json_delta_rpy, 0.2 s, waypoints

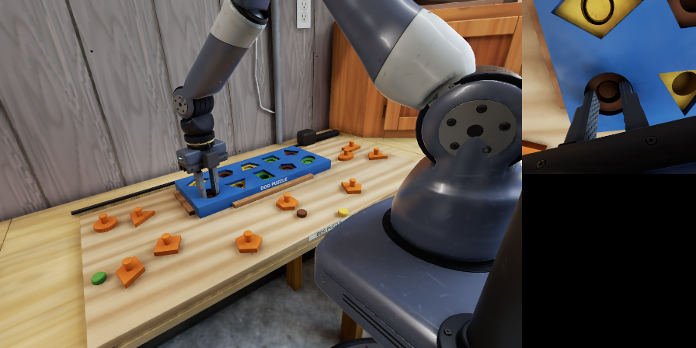R 507 198 55, 0 0 -100, 19 -98 0, 26. Base. Camera -75 392 372, 78 -47 -42, -54 -84 -6

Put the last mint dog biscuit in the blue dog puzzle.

{"arm": {"position": {"x": -6.5, "y": 14.0, "z": 18.9}, "rotation": {"roll": 0.1, "pitch": -0.2, "yaw": 0.8}}, "base": {"forward": 0.2, "left": -0.1, "turn_left": 0.0}}
